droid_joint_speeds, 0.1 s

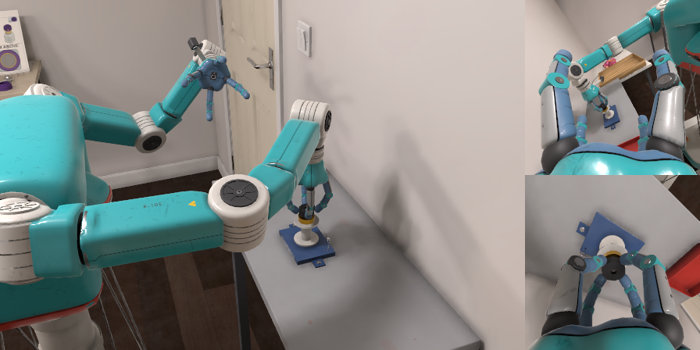R joints 85 26 -59 60 -98 99 154, 565 -101 103, -2 2 -100, 25 97 2, 30, tips 0 -20 124, 23 0 123, 0 24 123, -22 0 123. L joints 48 31 4 97 -61 87 -111, 441 149 309, -17 -98 -7, -95 14 30, 126, tips 0 73 123, 73 0 123, 0 -73 123, -73 0 123. Torso joints 413. Base. Camera 211 -918 711, 26 82 -51, 95 -32 -4

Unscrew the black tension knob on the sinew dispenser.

[0.03, 0.04, -0.08, 0.01, 0.12, -0.03, -2.25, 0.75, 0.000, 0.000, 0.000, 0.000, 0.000, 0.000, 0.000, 0.000, 0.000, 0.009, 0.000, 0.000, 0.00, 0.00, 0.00, 0.01, 0.00, -0.01, 0.01, 0.00, 0.000, 0.000, 0.000, 0.000, 0.000, 0.000, 0.000, 0.000, 0.000, 0.000, 0.000, 0.000, 0.000, 0.000, 0.000, 0.00]
